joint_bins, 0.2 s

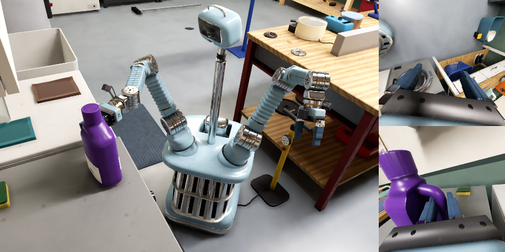R joints -48 -7 -35 101 66 -32 96, 609 -359 175, 95 -30 -2, -30 -95 -11, 27. L joints 3 -26 -2 87 -19 84 -74, 336 402 115, 49 8 -87, 74 49 46, 94. Torso joints 247. Camera 1284 164 845, -76 -18 -63, -27 96 6

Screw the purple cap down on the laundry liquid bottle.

127 130 129 129 124 126 126 1 128 128 128 128 128 128 128 255 128
